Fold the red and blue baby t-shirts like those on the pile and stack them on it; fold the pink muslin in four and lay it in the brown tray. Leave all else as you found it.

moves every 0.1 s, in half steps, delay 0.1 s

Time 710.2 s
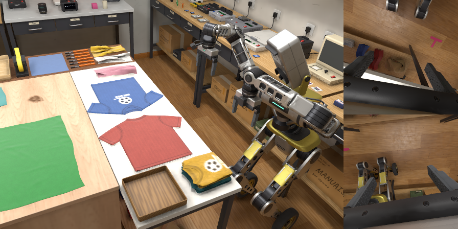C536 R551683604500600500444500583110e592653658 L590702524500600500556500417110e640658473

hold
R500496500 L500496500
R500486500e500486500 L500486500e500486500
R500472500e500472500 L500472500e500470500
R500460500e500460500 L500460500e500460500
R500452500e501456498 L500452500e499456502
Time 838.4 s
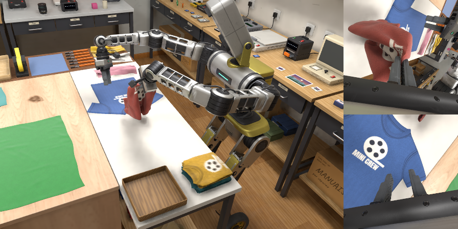C536 R425703589517593466482469407035e484655632 L472679548468570563469429563004e548646471

hold
hold
hold
hold
hold
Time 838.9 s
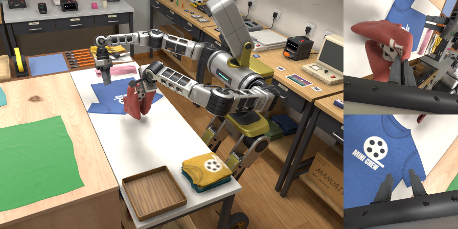C536 R425703589517593466482469407035e484655632 L472679548468570563469429563004e548646471

hold
hold
hold
hold
hold
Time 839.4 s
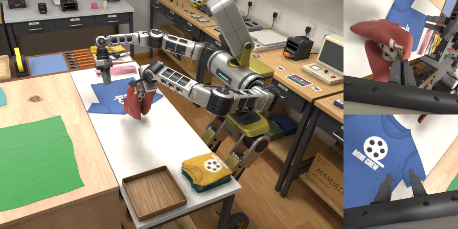C536 R425703589517593466482469407035e484655632 L472679548468570563469429563004e548646471

hold
hold
hold
hold
hold
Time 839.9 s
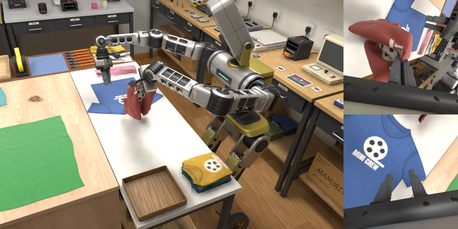C536 R425703589517593466482469407035e484655632 L472679548468570563469429563004e548646471

hold
hold
hold
hold
hold
L503510495
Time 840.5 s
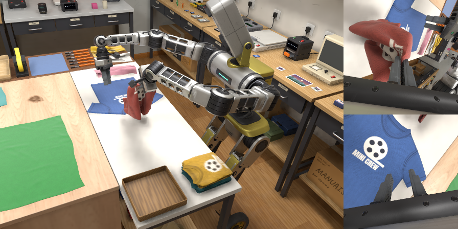C536 R425703589517593466482469407035e484655632 L472679548468570563469429563004e548646471

L505520489503498499500
L505528484504498500500
L507532481506500502500
L510534480e515518476
L510536478503500502500
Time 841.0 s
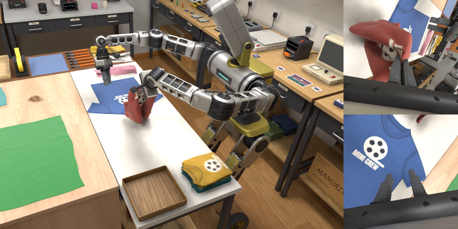C536 R425703589517593466482469407035e484655632 L474686544468568565470427561004e551651466

L511536476
L513538473
L516540468
L519540467
L517540466
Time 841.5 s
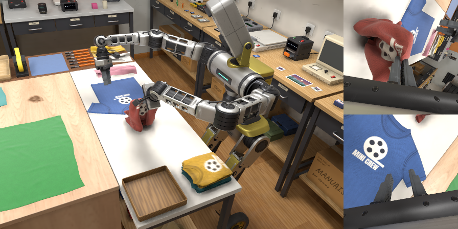C536 R425703589517593466482469407035e484655632 L477696537467567566470426560004e556657459

L517540466
L516542468
L516542468499500497500
L515542469
L517542470497500498500
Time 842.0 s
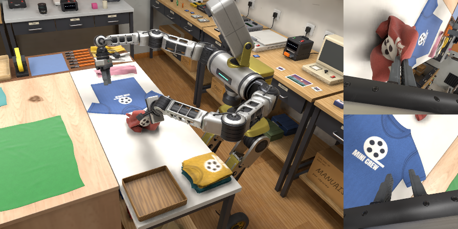C536 R425703589517593466482469407035e484655632 L482707528467568566470427561004e562663454

L517542470
L514540471498500499500
L511536472497500498500
L513532473
L515528474497498498500
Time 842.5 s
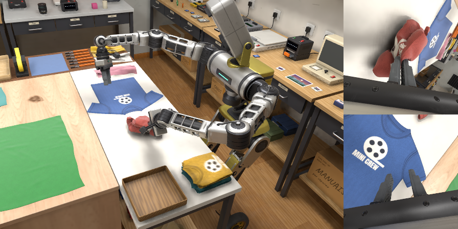C536 R425703589517593466482469407035e484655632 L486718520469570564469429563004e566668451

L513526475
L511524479497500498500
L509520482
L505510489
hold
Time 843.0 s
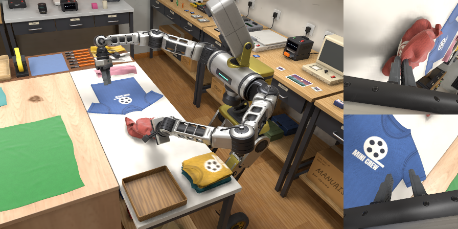C536 R425703589517593466482469407035e484655632 L489724515469572562468430564004e569669449

L500500500
hold
hold
hold
hold
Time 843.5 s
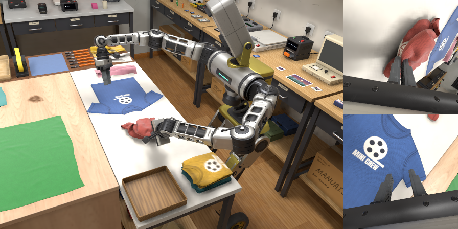C536 R425703589517593466482469407035e484655632 L489724514469572562468431564004e569670449

hold
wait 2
R507500493501504498500 L500500500500500500510
R517498485504510498504 L500500500500500500515
R522498481505512496500
R523496479505512496504 L501500498500500500506
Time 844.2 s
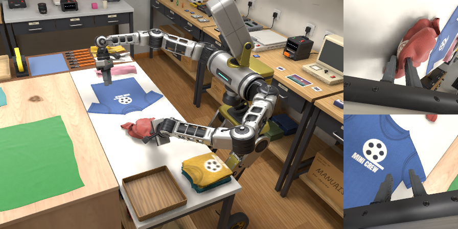C536 R427703587516593467479470407038e484654633 L489724514469572562468431564019e569670449

R524496477505514496500 L500498496
R527496477505516496503 L503496492
R528498475505516496500 L507490485
R529498473507516497503 L511486479500500500504
R531498475508518495500e506484506 L515480474
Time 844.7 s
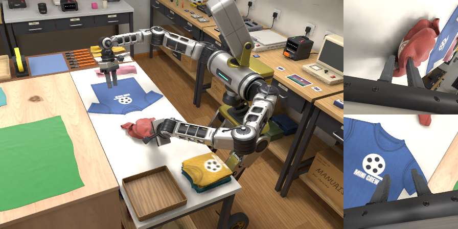C536 R434702581515594469465476409045e486652637 L490723512469572562468431564025e571669448

R531496475508518495503e507482504 L513478475497500501503
R530496472507518497500 L508478484494506501500
R529496473507518497503 L504478491490512501505
R528498475505518496500 L501476498483518501500
R528496475505518496503 L500476500477524502504
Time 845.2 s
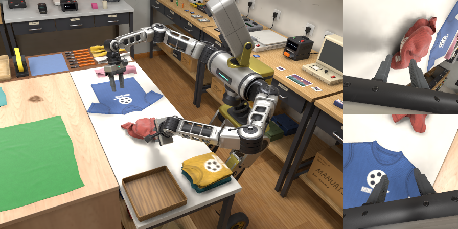C536 R442702573513595473450483415054e487649638 L492717507471574560471433568037e574666446

R528496475505518496500 L500478500475528503500
R526496474506516499503 L499478502475528503504
R526498474506516499500 L499476502475526503500
R525498476505516496500 L499474502475526503504
R524498477505516496500 L499474502475526503500
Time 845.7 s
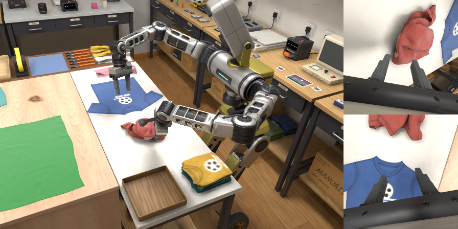C536 R449701566511596476436489424060e487646636 L492711507482586548492450586045e567658451

R524496477506516499505 L499476502476526501504e475462524
R524496477506516499500 L499476502477526502500
R523498479504516498500 L498474503477524502503
R520498480504516498500 L498474503477522502500
R519496481504514498505 L498476506479522503504
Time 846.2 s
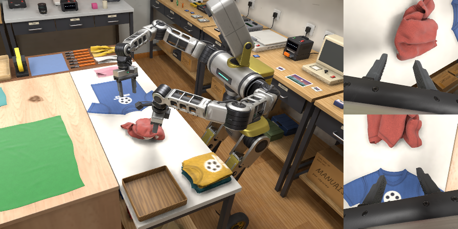C536 R456700560510597479425494435065e487643634 L492704508490595530515471595056e561649457

R519496481504514498500 L498476506479522503500
R516498482504512498500 L497478505482520503500
R508500491504508498500 L498486503490512501500
L500496500496504500500
R500500500500500500500
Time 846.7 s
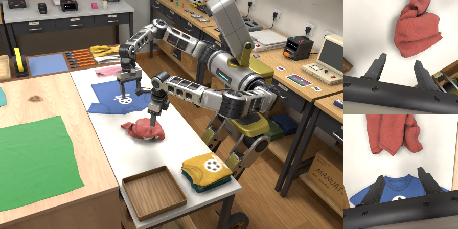C536 R460699556510598482417498444070e487641630 L491698509492598516532488594060e557643462

hold
R497500501500498500497 L498500503500498500497
R490500505499494502500 L492500512499492502500
R479500510499488502500 L485502519498486503496
R469500516496486502500 L483502527496480502500
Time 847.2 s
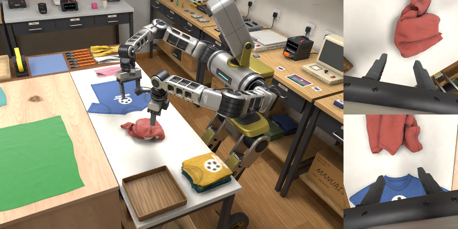C536 R458699557509598482419497441070e487642630 L490698510491599514529489595053e556642464

R465500518496482502500 L478504531496474502496
R461502520495480504490 L475508536495470504500
R459502519495480504487 L472510539492470505495
R458502518497478505500 L472510544492468505500
R458502518497476505495 L474512545492466505496
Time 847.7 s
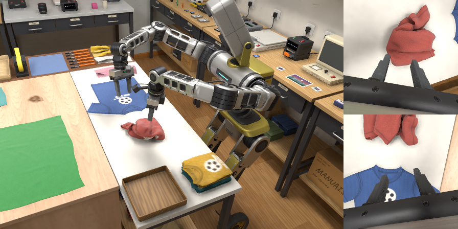C536 R448700562510597479431492428054e486645630 L484700520485599506504495600044e548640474

R458502518494476506500 L474516548494466506500
R458502518494476506496 L472518547494468506496
R459504516494478506500 L474524548496472507500
R459506512493480507496 L474528548496476509497
R464510512492482509500 L475534546496480509500
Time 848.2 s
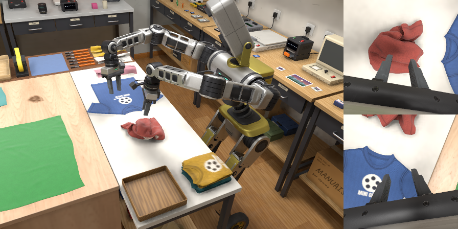C536 R437700566510597477449485415041e484649628 L477705533480598495474500597033e540640489

R466512512490484508497 L477536547496482509497
R467512510491486506500 L480538542496484509500
R471510508493486507500 L481536537497486508500
R477510506494488506500 L484534532498486506500
R482508505495492504500 L486528529498488506500
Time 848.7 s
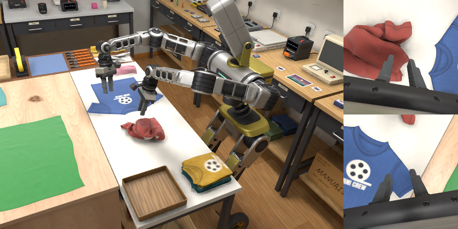C536 R428703569508595471463475410038e483652626 L471715544474596488459500591030e535645503

R489506502498494503500 L492516516
R496502500499498502497 L497504505499498502497
L500500500
hold
hold
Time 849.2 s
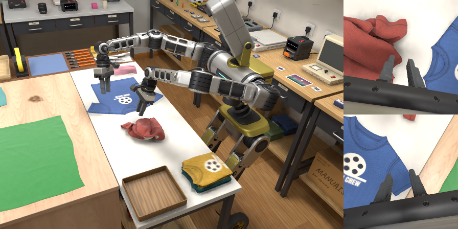C536 R426704569508595469467473410035e483653625 L470718547472595486455500589027e534647506

hold
L501520498e499504502
L501540498e496516502
L503550499e496520502
L504546498
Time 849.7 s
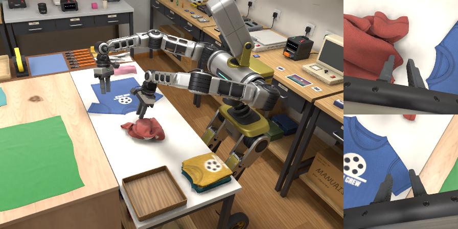C536 R426704569507595469466473410035e483653626 L470723547472595486455500589027e534648506

L501528498500502500500
L500510500
hold
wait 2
L500504500
L500506500
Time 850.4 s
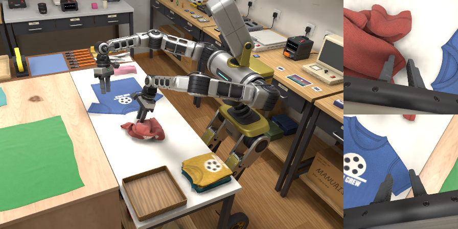C536 R426704569507595469466473410035e483653626 L470728547472595486456500590027e533651506

hold
L500504500
hold
L498504499
hold
R500500500 L500506500
hold
hold
L498506499
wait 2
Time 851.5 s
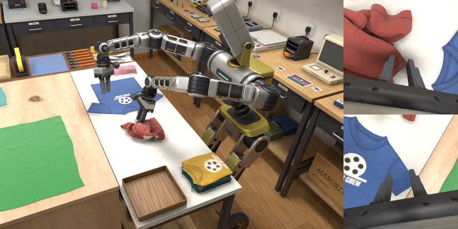C536 R426704570507595469466473410035e483653626 L470729546472595486456500590027e533652506

L500506500503500499497
hold
L499506497500500500496
hold
L501506498500500500496
L500506496
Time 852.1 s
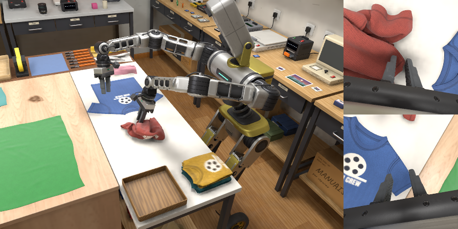C536 R426704570507595469466473410035e483653626 L470730546472595486456500590016e533652506

L500506496502500501497
hold
L502506497500500500497
hold
L500508496501500498497
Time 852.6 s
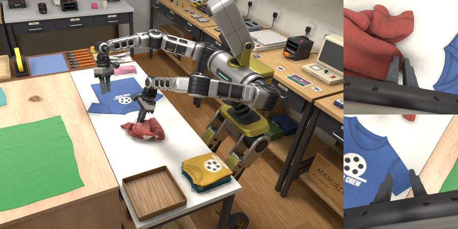C536 R426704570507595469466473410035e483653626 L470730546472595487456499590009e533651505

hold
L500506496
hold
L500508496
hold
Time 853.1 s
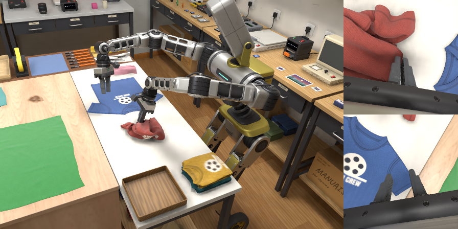C536 R426704570507595469466473410035e483653626 L470730545472595487456499590004e533651505

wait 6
L503492492498502499500
R499498497503502499500 L505474489497506498500
R502498497503504499500 L503460488498508496500
R502498497503506499500 L503454488498508496500
R502498497504506498500 L504450486498508496500
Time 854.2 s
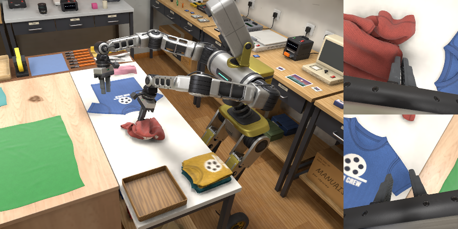C536 R427704569507595470465475410035e483653625 L471724543473595487460501592004e535647502

R504498493504506498500 L505450484498510496500
R506498490503506499500 L506450480498512496500
R508500488504506498500 L506452475498514496500
R509500487505508496500 L507454474496518495500
R510500485505514496500e500486488 L509458468495522492500
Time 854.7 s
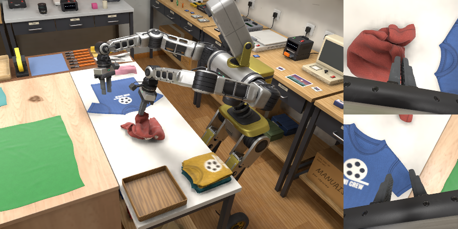C536 R428703567508596473459479411035e483652623 L473710537475596488471505595004e538640496

R514500483507518497500 L509460463495528492500
R517500478508520498500 L510460459495532492500
R519502470509520497500 L511458453495534492500
R522500466509520497500 L512460448497534491500
R524498463509522497500 L513464447495536490500
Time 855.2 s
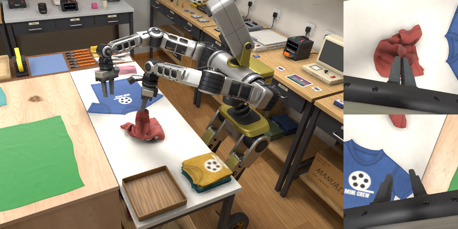C536 R432704561506598479443486419035e483648619 L475699526479597490499510599004e543636486

R524500463509522497500 L511468445494536491500
R527500462509522497500 L511474445495536492500
R527500462509522497500 L511480443495536492500
R524500463508520498500 L511490445495536492500
R523502465508518498497 L508498450495536492500
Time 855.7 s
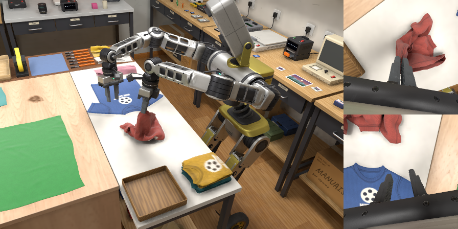C536 R438703551506599486429494430035e483646613 L478692513483598492530513594004e548636478

R523504467507516500497 L507504452495536492500
R522506469506514502500 L507506452497534493500
R522508469506512502500 L506510454497534493500
R522510469506512502500 L505514456497532493500
R521512471506512502500 L504516457499532494500
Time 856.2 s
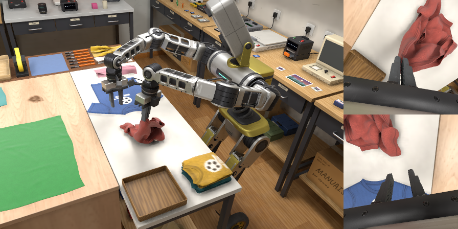C536 R445705541503600492418498442032e484644604 L480693498487599494563513577004e552640469

R522512474506510502500 L503520459499530494500
R522514474505510503500 L502522461498528496500
R519514474503510502500 L502524463498526496500
R518512476504508500500 L502524468498524496500
R516510479504508500500 L501524469498522496500
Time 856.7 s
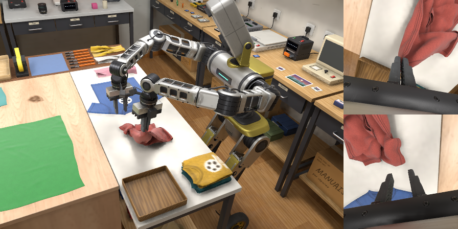C536 R450708535501600497413499450032e485644598 L481698489490599495580511559004e554644465

R515510481503508502500 L501524472498520496500
R512508484503506502500 L501520477498518496500
R508506491 L500512488
R501502498500502500500 L499504497500504500500
L500500500
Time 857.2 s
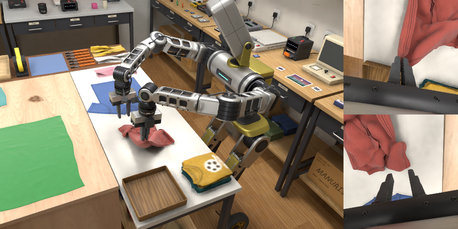C536 R454710530500600500411500455032e486644593 L481704482493600495589509545004e554647464

hold
hold
hold
R499514494
R498530489500500500497
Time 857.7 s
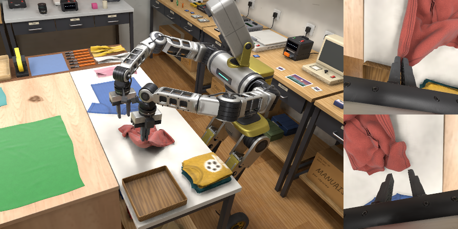C536 R453711530500600500410500456032e486644594 L481704482492600495589509544004e554647463

R496542488
R496548488
R497550491
R497550493
R498544496
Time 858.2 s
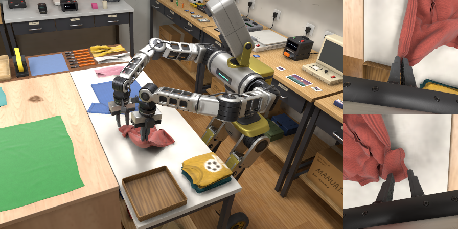C536 R452724527500600500410500455029e486652589 L481704482492600495589509544004e554647463

R498536499500500500500
R498520499
R500508500
hold
hold
hold
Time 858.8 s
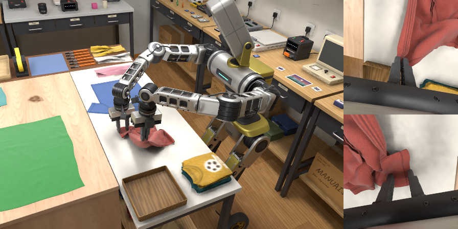C536 R452729527500600500410500455029e485655588 L481704482492600495589509544004e554647463

R500502500
R500504500
R500506500
R500506500
hold
R500506500
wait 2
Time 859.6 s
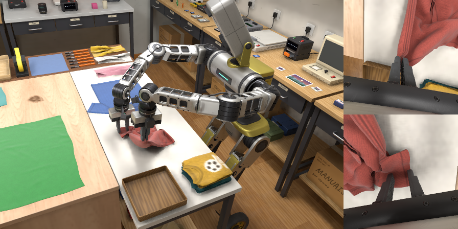C536 R452730527500600500410500455029e485656588 L481704482492600495589509544004e554647463

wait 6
R502504501500500500496
hold
R503504502500500500496
R505506503
R505506503500500500496
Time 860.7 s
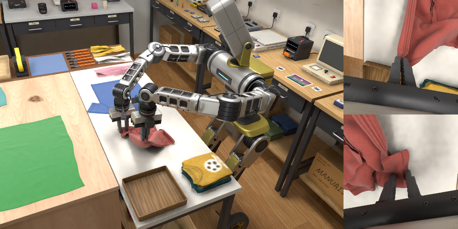C536 R453730527500600500410500455021e485655589 L481704482492600495589509544004e554647463

R505506503
R505508503500500500495
R507508504
R507508504503500499494
R507506504503500499494
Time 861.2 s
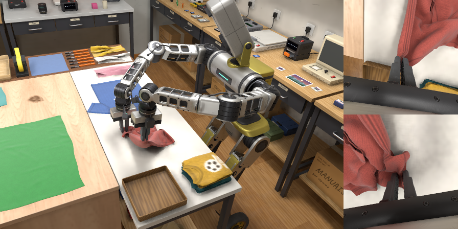C536 R454730528500600500410500456005e485655590 L481703482492600495589509544004e554647463

R505508503
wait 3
R503510502
hold
hold
R506492502500498500500 L504496498
R509472501498498503500 L508492495499500502500
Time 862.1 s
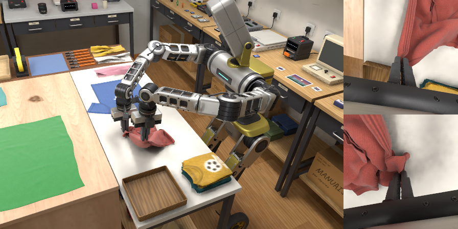C536 R455730528500600500410500456005e485654590 L481703482492600495589509544004e555647463

R508454498497500505500 L512488493498500503500
R508446498498502506500 L514486493500500504500e519482489
R510442499497500508500 L514484493500500504500e522482488
R513438501496500507500 L517480492498500503500
R515434503496500507500 L520476494498500503500
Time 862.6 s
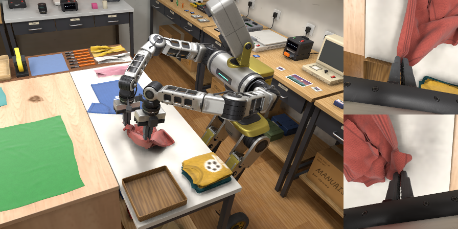C536 R457717528494600497411493455005e486644595 L485700480489599494589513544004e560643460

R516432501496500509500 L520474494497500505500
R519428500496500509500 L522472495497500505500
R521426504495500508500 L524468496498500506500
R522424507495500508500 L524466499498500506500
R523422505496500509500 L526464500497500505500
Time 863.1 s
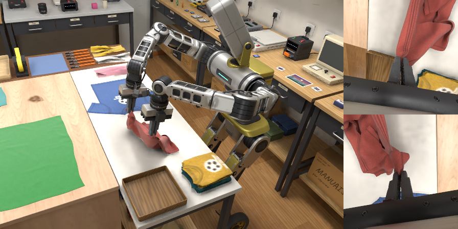C536 R462698528486599493412484456004e490632602 L491692479484598492588518544004e567639456

R525422506496500509500 L527460503497500505500
R528420508496500507500 L528454504497500505500
R533418512496500507500 L532448506497500505500
R534420514497500508500e529456526 L533442507498500506500
R538420515496498509500e531456525 L535438508497500508500
